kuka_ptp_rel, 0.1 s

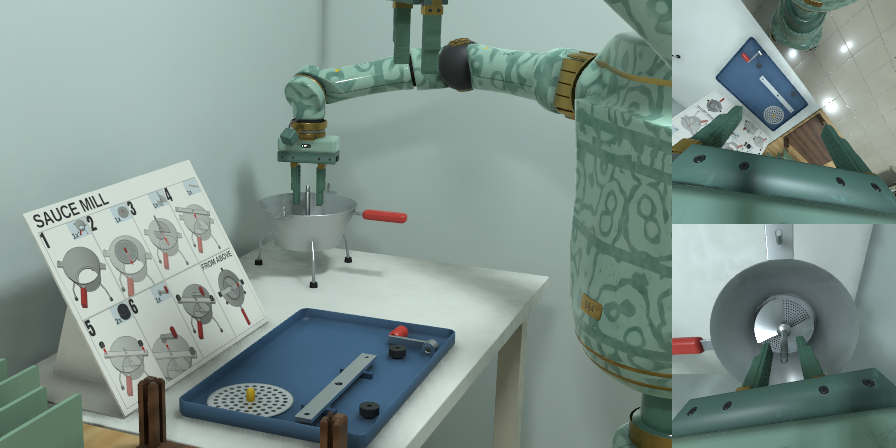R joints 105 75 -115 59 -107 93 -111, 419 -649 144, 0 0 -100, 91 -41 0, 34. L joints 139 1 -100 68 -88 122 -156, 410 -35 472, 0 0 -100, 0 100 0, 110. Torso joints 383. Base. Camera 841 1307 612, -23 -94 -25, -97 23 1

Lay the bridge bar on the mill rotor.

R: PTP_REL {A1 1.05, A2 -0.19, A3 0.09, A4 0.48, A5 -0.96, A6 1.34, A7 0.16}
R: GRIP(37.8)
